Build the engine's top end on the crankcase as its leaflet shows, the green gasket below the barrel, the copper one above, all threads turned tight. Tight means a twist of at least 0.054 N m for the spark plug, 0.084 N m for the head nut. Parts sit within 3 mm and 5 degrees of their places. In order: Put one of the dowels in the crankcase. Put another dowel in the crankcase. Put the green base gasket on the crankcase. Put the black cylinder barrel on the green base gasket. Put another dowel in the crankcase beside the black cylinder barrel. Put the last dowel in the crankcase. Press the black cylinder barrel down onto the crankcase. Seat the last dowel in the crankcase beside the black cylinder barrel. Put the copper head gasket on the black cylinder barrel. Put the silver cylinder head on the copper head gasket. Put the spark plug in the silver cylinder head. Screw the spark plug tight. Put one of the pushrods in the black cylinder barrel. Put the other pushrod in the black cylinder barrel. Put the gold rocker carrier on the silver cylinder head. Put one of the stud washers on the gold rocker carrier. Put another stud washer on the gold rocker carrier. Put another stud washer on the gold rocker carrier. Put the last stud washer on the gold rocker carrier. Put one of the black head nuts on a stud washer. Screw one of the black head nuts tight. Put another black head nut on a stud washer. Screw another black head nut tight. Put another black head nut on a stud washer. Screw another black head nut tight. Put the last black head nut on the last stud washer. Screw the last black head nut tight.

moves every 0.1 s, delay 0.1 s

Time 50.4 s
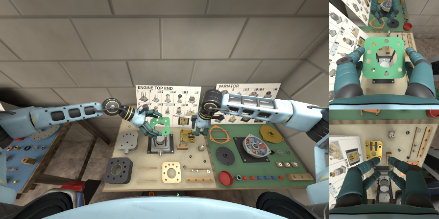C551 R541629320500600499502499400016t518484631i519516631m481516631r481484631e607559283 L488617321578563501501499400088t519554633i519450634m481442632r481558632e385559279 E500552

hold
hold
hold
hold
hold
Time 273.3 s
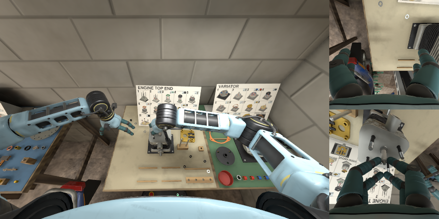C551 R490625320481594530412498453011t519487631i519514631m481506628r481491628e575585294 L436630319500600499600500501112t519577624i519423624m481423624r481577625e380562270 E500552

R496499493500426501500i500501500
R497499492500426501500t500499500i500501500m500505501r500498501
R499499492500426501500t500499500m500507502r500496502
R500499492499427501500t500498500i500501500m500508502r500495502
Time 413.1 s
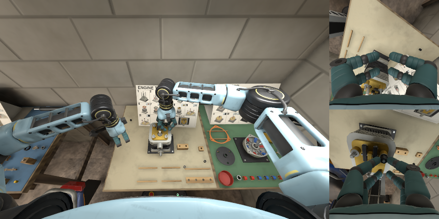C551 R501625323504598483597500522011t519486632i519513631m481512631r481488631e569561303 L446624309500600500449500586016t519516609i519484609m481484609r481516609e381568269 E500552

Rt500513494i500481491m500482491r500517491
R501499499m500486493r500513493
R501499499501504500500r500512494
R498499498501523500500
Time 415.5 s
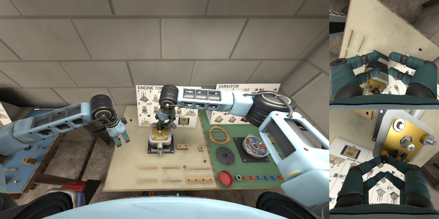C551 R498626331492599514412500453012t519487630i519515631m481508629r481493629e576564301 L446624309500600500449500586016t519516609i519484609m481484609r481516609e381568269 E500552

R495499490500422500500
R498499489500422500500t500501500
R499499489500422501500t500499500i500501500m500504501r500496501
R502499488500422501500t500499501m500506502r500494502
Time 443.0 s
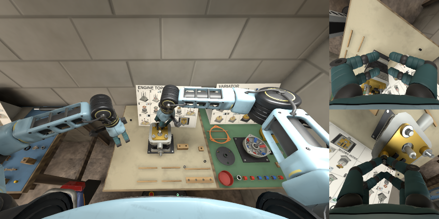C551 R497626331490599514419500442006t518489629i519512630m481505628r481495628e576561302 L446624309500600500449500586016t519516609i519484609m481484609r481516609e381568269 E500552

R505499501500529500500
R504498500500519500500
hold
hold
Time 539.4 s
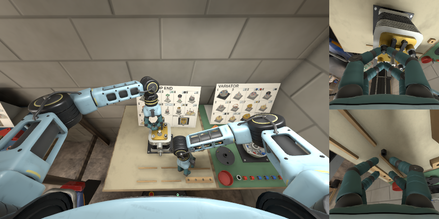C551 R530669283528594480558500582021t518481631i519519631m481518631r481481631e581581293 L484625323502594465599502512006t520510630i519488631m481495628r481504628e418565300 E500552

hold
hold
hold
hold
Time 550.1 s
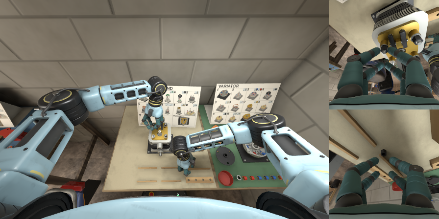C551 R530669283528594480558500582021t518481631i519519631m481518631r481481631e582581293 L481625323485594469592502462015t520515631i519484631m481491628r481509628e424563302 E500552

Lt499501500m500495501r500505501
Lm500494502r500506502
Lt499502501i500499500m500494502r500506502
hold
Lt499501500m500497501
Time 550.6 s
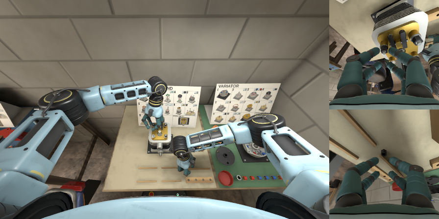C551 R530669283528594480558500582021t518481631i519519631m481518631r481481631e582581293 L481625324485594469592502462017t519516631i519483631m481486630r481515630e424563302 E500552

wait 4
L500500498
hold
hold
hold
L502500498500476500500i500502499m500501500r500499500
L505500498501451500500i500501499m500500501r500500501
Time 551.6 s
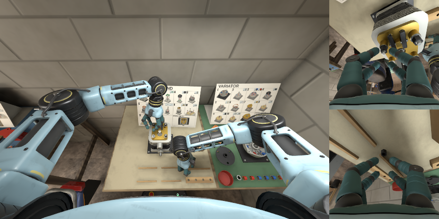C551 R530669283528594480558500582021t518481631i519519631m481518631r481481631e582581293 L482625323485594469592502462019t518517631i519482632m481483631r481517631e424563302 E500552

L507499499500432500500m500499500
L507499501500425500500t500496500i500505500m500505500r500495500
L506499502500423500500r500494500e465504486
L506499503499426500500t500496500e466502485
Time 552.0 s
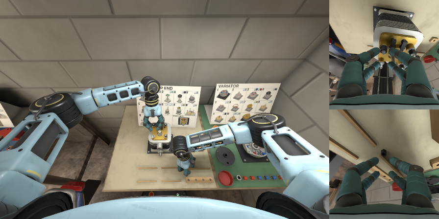C551 R530669283528594480558500582021t518481631i519519631m481518631r481481631e582581293 L484625323506594467597502524017t518517631i519484631m481483631r481516632e417566300 E500552

L504499502499446499500t500495500i500499500m500505500r500496500
L502499501499470499500t500496498i500506497m500506497r500494497
L501499500t500492496i500513494m500512494r500488494
Lt500488494i500519491m500516491r500483491
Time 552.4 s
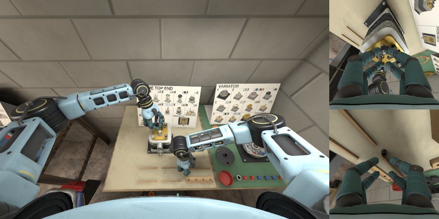C551 R530669283528594480558500582021t518481631i519519631m481518631r481481631e582581293 L486625325526594477561502579011t518513631i519486631m481490631r481510631e408566296 E500552

Lm500513493
Li500518492m500512494
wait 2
Lt500481491i500528484m500522487r500477486
Lt500473484i500539471m500534474r500466473
L499499498500508500500t500472483i500540470m500534473r500466472
L498499497500523500500i500540469
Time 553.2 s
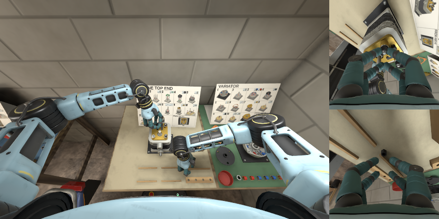C551 R530669283528594480558500582021t518481631i519519631m481518631r481481631e582581293 L486625325527594478559503581006t518512630i519489630m481495628r481504628e408566296 E500552

L497499496500535500500m500534473
L497499496501539500500
L497499497501532500500
L498499498500520500500
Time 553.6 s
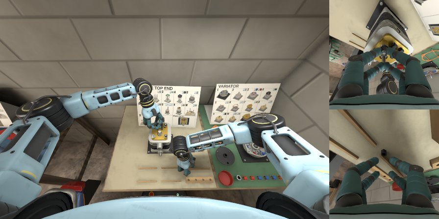C551 R530669283528594480558500582021t518481631i519519631m481518631r481481631e581581293 L485625324519594471581502559006t519511629i519489630m481495628r481504628e412566298 E500552

Li500541467r500466471
hold
Lt501477485
Lt502479486i500536470m500534472
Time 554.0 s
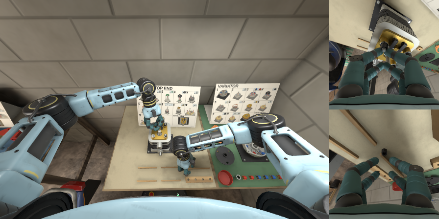C551 R530669284528594481558500582021t518481631i519519631m481518631r481481631e581581294 L485625323513593467590503544000t517506627i519493629m481495628r481504628e414566300 E500552

Lt501486492i500536471m500535472r500465471
hold
Lt501519507i500488502m500487503r500513503
Lt501519507i500488502
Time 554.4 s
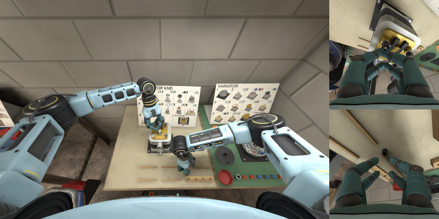C551 R530669284528594481558500582021t518481631i519519631m481518631r481481631e581581295 L485625323513593467590503543000t517499624i519494629m481495628r481504628e415566301 E500552

Lt501519507
Lt502519506i500491502
L499505503t502517505i500496501
Lt501506501i500499500
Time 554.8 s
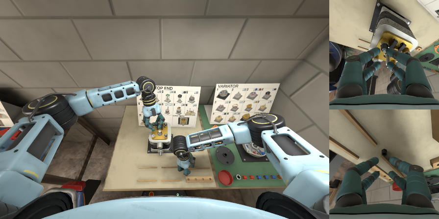C551 R530669283528594480558500582021t518481631i519519631m481518631r481481631e581581294 L485625324513594468590502544016t518516631i519483631m481484631r481516631e415566300 E500552

L499498495501500500500t500499500
Lt500496499
L500499498
hold
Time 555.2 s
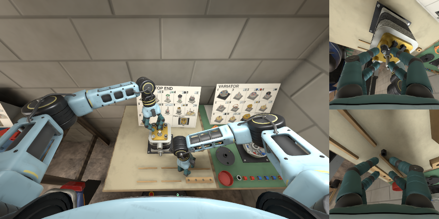C551 R530669283528594480558500582021t518481631i519519631m481518631r481481631e582581293 L485625323513594468590502544021t519520632i519482631m481483631r481517631e414566299 E500552

Lt500499500
hold
hold
hold
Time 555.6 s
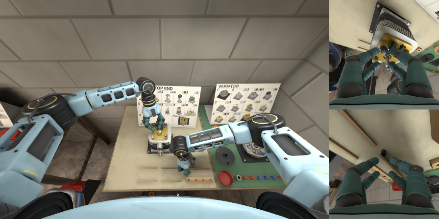C551 R530669283528594480558500582021t518481631i519519631m481518631r481481631e582581293 L485625324513594468590502544019t519518631i519483631m481483631r481517631e414566299 E500552

R500505499500504500500
R499511500500507500500
R499516500
R499517500
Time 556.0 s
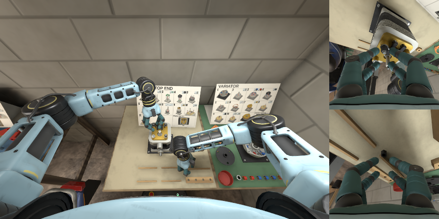C551 R530671283527594479560500580021t518481631i519519631m481518631r481481631e582582293 L485625324513594468590502544019t519518631i519483631m481483631r481517631e414566299 E500552

R500512499
hold
R500502499
Rt500504500i500495500m500496500r500505500
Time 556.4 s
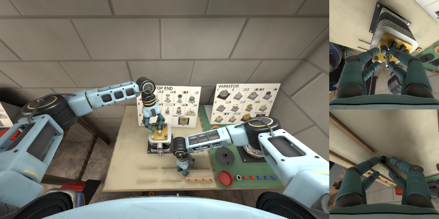C551 R530675283527594478562500578021t518481631i519519631m481518631r481481631e580584292 L485625324513594468590502544019t519518631i519483631m481483631r481517631e414566299 E500552

hold
Rt500504500
Rt500504500i500495500m500496500r500505500
Rt500504500i500494499m500496500r500505500
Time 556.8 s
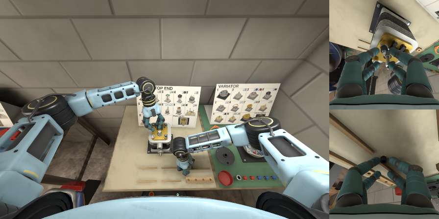C551 R530675283527594479563500578017t518485631i519518631m481515631r481485631e580584292 L485625324513594468590502544019t519518631i519483631m481483631r481517631e414566299 E500552

Rt500504500m500496500
Rt500503500i500494499m500497500
hold
hold
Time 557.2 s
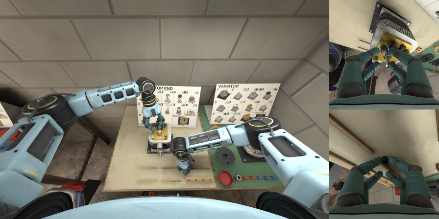C551 R530675283527594479563499578012t518489631i519517632m481511631r481490631e580584292 L485625324513594468590502544019t519518631i519483631m481483631r481517631e414566299 E500552

Ri500496499m500499500r500502500
Rt500504498i500491497m500494498r500506497
Rt500507497i500486495m500490496r500511495
Rt500508497i500485494m500489495r500511495
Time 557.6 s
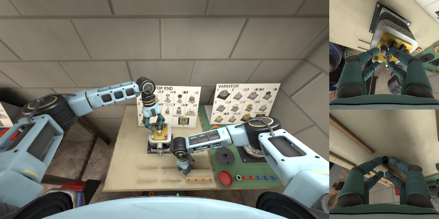C551 R530675283527594479563499578011t518490631i519517631m481508630r481493630e580584292 L485625324513594468590502544019t519518631i519483631m481483631r481517631e414566299 E500552

hold
Ri500486495
hold
hold
R500489498 L500491499
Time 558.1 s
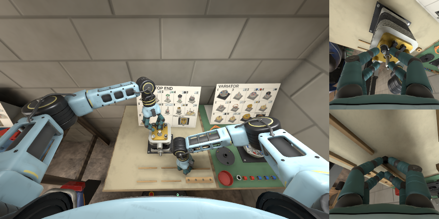C551 R530675283527594479563500578008t518491630i519516631m481506629r481495629e580584292 L485625324513594468590502544019t519518631i519483631m481483631r481517631e414566299 E500552

R499477498 L498482499
R496461497500501500500i500489496m500493497r500507497 L489475498502500501500
R492450495500502500500t500506498i500491497m500495498r500505498 L477475497504500502500
R485441494500503500500t500506497i500489496m500493497r500507497 L458482495507500503500
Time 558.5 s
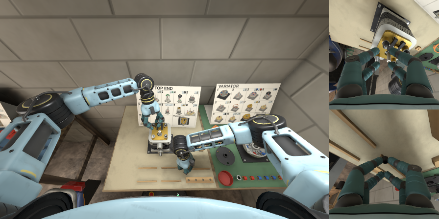C551 R529667283526594479563500578008t518491631i519515631m481506629r481494629e582581292 L483620323513594469590502544019t519518631i519483631m481483631r481517631e413564299 E500552

R477436495t500507496m500492496r500508496 L440491493509500504500
R467437500499503499500t500508496i500487495m500491496r500509496 L428498492511500505500
R459441507499503499500 L422501491511500505500
R453445515 L421502490511500505500
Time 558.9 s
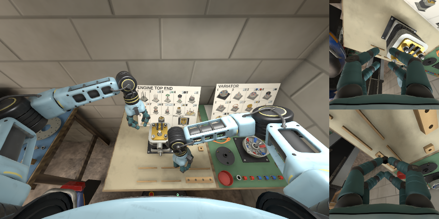C551 R521647282525594478566500576008t518491630i519515631m481506629r481495629e582574296 L464617322509598480590501544019t519518631i519483631m481483631r481517631e399560291 E500552

R451449521499502500500 L422502490511501505500
R451453528499502500500 L427502491511501506500
R452456534500502500500 L434501491510501506500
R453458539500502500500e453477510 L448501493508500505500
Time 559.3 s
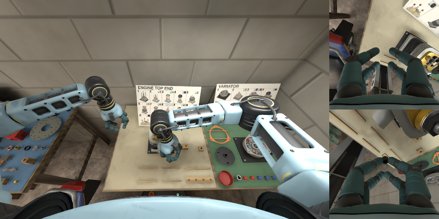C551 R506630290525594477567500574008t518491630i519515631m481506630r481495629e570569302 L439618320504600493590500544019t519518631i519483631m481483631r481517631e382557274 E500552

R455461542500502500500e452468508 L462501494506500503500
R459468541500502500500e455470504 L477500496
R465477536
R477494524501501501500
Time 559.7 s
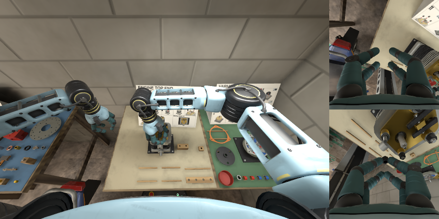C551 R491618304526594475569500572008t518491630i519515631m481506630r481495629e554560305 L427618319501600500590499544019t519518631i519483631m481483631r481517631e376556263 E500552

R489508513 L501499499500500501500
R497512505
hold
Rt500506498i500489496m500493497r500506497
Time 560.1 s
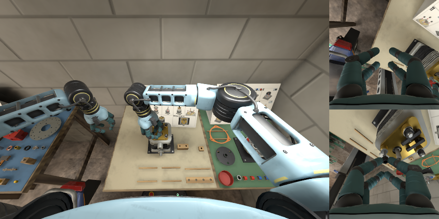C551 R486620309525594476570500572008t518491630i519515631m481506630r481495629e547559304 L426618318500600500590500544019t519518631i519483631m481483631r481517631e376555262 E500552

Rt500503499i500493498m500497499r500503499
Ri500495498m500498499r500501499
hold
Rm500498499r500502499
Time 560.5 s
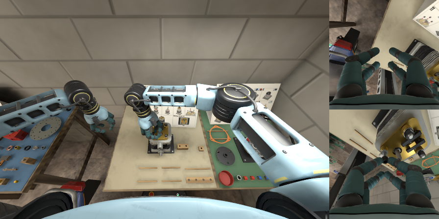C551 R486620309525594476570500572009t518490630i519515631m481507630r481494629e547559304 L426618318500600500590500544019t519518631i519483631m481483631r481517631e376555262 E500552

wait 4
R502499498 L502499499
hold
hold
hold
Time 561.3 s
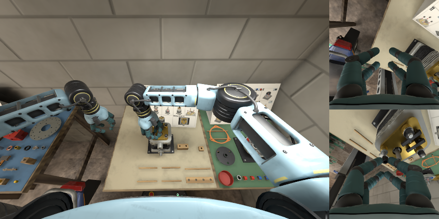C551 R487620309525594476570500572009t518490630i519515631m481507630r481494629e547559304 L426618318500600500590500544019t519518631i519483631m481483631r481517631e376555262 E500552

hold
R501500498 L501500499
R500501497
R500502497
R500503498
R501504499
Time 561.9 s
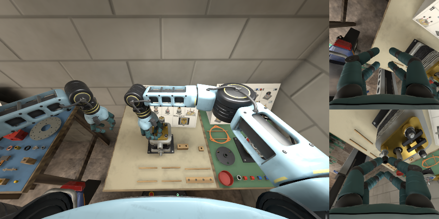C551 R486621308525594476570500572009t518490630i519515631m481507630r481494629e547559304 L426618319500600500590500544019t519518631i519483631m481483631r481517631e376555262 E500552

R501505499
R502505499
R503505499
R503505499
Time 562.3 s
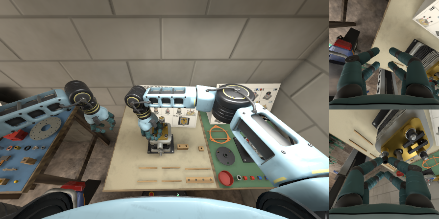C551 R486622308525594476570500572009t518490630i519515631m481507630r481494629e547560304 L426618319500600500590500544019t519518631i519483631m481483631r481517631e376555262 E500552

R503505499
R503504499
Rm500497499r500503499
Rt500506498i500494498m500496498r500504498
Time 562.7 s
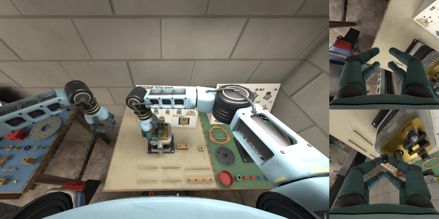C551 R487624308525594476570500572009t518489631i519515630m481507630r481494629e548561304 L427618319500600500590500544019t519518631i519483631m481483631r481517631e376555262 E500552

Rt500507497i500493498m500495497r500506497
Rt500508497i500492498m500493497r500507497
Rt500509497i500491498m500492497r500508497
R501499498500513500500t500513494i500485494m500487493r500513493
R499500497500535500500t500514494i500484494m500486493r500514493
R497500496500556500500i500484493m500486492
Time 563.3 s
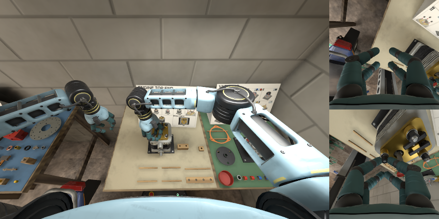C551 R487624308524594476571500570008t518489631i519514631m481506629r481495629e548561304 L427618319500600500590500544019t519518631i519483631m481483631r481517631e376555262 E500552

R496500497500568500500r500514493
R495499498500572500500t500513494
R495500499500574500500
R495499500499575500500
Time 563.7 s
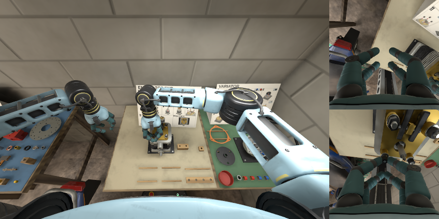C551 R484624307503594467599500510007t518490631i519513631m481506629r481495629e556564304 L427618318500600500590500544019t519518631i519483631m481483631r481517631e376555262 E500552

R495499502499575500500
R496499503499575501500
R497499504499574501500
R498499504499574501500
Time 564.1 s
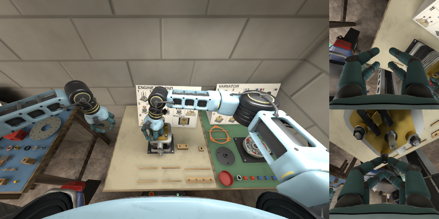C551 R481624308478594476574500432007t518490631i519513631m481506629r481495629e568565303 L427618318500600500590500544019t519518631i519483631m481483631r481517631e376555262 E500552

R499499505499574501500
R500499505499574501500
R502499505500574501500
R503500505500574501500
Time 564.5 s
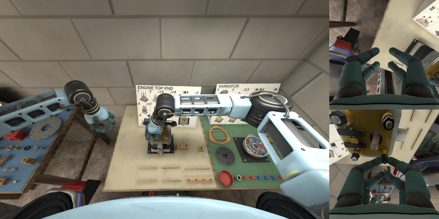C551 R480624311467594500499500400007t518490631i519513631m481506629r481495629e574565302 L426618318500600500590500544019t519518631i519483631m481483631r481517631e376555262 E500552

R504499504500575501500
R503499502501549501500t500507497i500492497m500493497r500507497
R500499498501503501500t500501500i500501500m500499500r500499500 L501499499
R497499495500460501500t500498500i500502500m500502500r500498500
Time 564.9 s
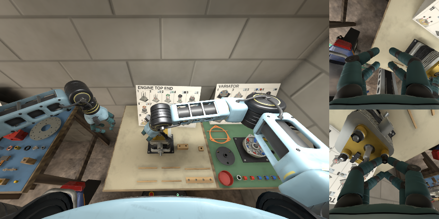C551 R482624314477594524429500430008t518490631i519514631m481506629r481495629e571567302 L426618318500600500590500544019t519518631i519483631m481483631r481517631e375555262 E500552

R497499493500435501500t500496500i500504500m500504500r500496500
R498499492500426501500i500504500m500504500r500496500
R499499491500423501500t500498500r500497500
R501499491500422501500t500499500i500501500m500502500
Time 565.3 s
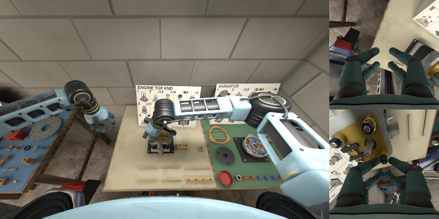C551 R480624312468594507477500403015t518485631i519517631m481509629r481491629e574565302 L426618319500600500590500544019t519518631i519483631m481483631r481517631e375555262 E500552

R502499491500421501500i500498500
R504499492500421501500t500499500m500503500r500497500
R506499493500421501500i500499500m500504501r500495501
R508499494499421501500t500499500m500505501r500495501
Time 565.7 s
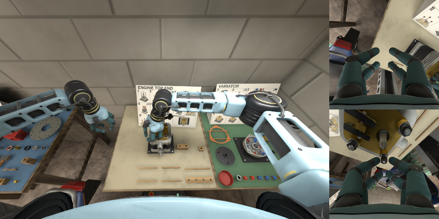C551 R481625309474594479561499421016t518484631i519517631m481511630r481489629e569565303 L426618319500600500590500544019t519518631i519483631m481483631r481517631e375555262 E500552

R509499495499421501500t500499500r500496501
R509499497500421501500r500497501
R509499499500421500500
R509499501500421500500t500505500i500496500m500497500r500504500
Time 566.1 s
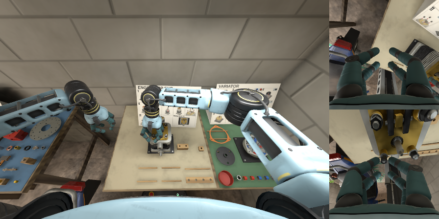C551 R484625307500594466600500498017t518483631i519517631m481516630r481484630e557564304 L426618318500600500590500544019t519518631i519483631m481483631r481517631e376555262 E500552

R508499503500422500500r500504500
R506499503500449500500t500505500r500504500
R502499499500496500500t501500500i500496501m500496501r500504501
R498499497500539500500t500499500i500501500r500503500
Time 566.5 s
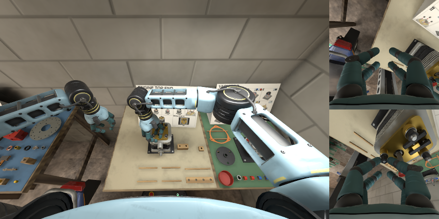C551 R487624308525594476568500573011t518487631i519514631m481514630r481487631e547561304 L427618319500600500590500544019t519518631i519483631m481483631r481517631e376555262 E500552

R496499496500565500500t500501499i500499499m500501500r500501500
R494500496500575500500t500507498i500492497m500494497r500506497
R493500497500578500500t500512495i500484493m500488493r500513493
R493500499500579500500t500515494i500480491m500483491r500517491
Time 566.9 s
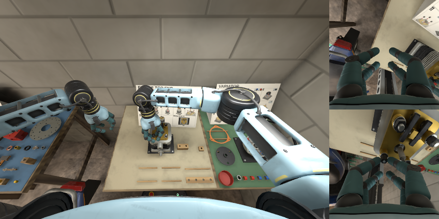C551 R485624307509594467596500527012t519486631i519514631m481512631r481490631e553563304 L427618319500600500590500544019t519518631i519483631m481483631r481517631e376555262 E500552

R494499501499579500500m500487493r500513493
R494499503499579501500
R495499505499579501500m500489495
R497499505500579501500
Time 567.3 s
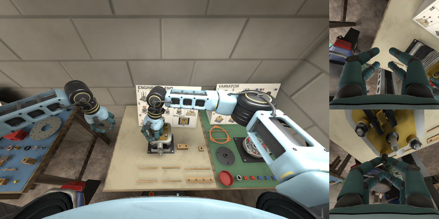C551 R482625308481594473581500441008t518489630i519512630m481506628r481495628e566565303 L426618318500600500590500544019t519518631i519483631m481483631r481517631e376555262 E500552

R498499506500578501500
R500499506500578501500
R501499507499578502500e502497500
R503499506500579502500e493503501
